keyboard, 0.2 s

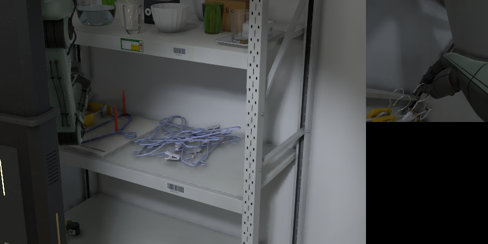R -502 700 2425, -22 64 73, -19 -76 61, 0, tips 20 52 148, 31 62 150, 9 61 150, -14 52 68. Base. Camera 901, 0 35 94, 100 1 0

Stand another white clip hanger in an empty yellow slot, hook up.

> f2 k1 thumb 1 1 -1
